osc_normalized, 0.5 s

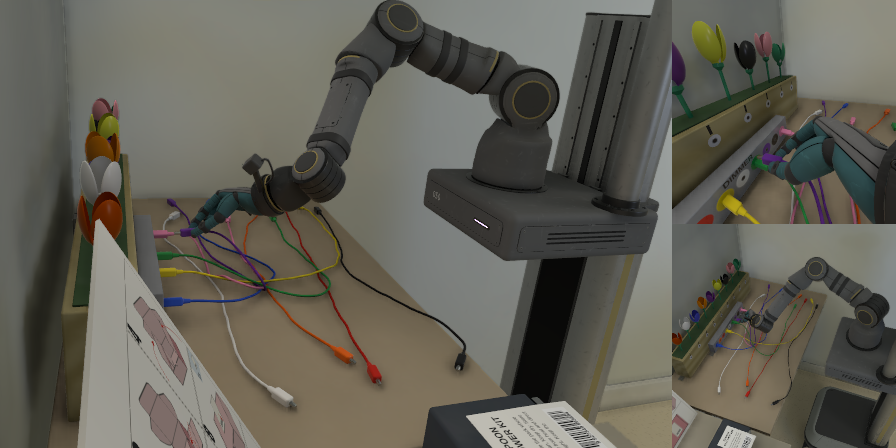R 631 21 79, 76 10 -64, 12 -99 -1, 1, tips 14 31 104, 13 50 105, 6 38 53. Base. Camera 740 908 413, -34 -88 -33, -94 33 10

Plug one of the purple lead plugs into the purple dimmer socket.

[0.107, -0.108, -0.174, 0.002, -0.002, -0.097, 1.00, 0.000, 0.000, 0.000, -0.001, -0.003, -0.005, 0.000, 0.000, 0.000, 0.000, 0.000, 0.000]
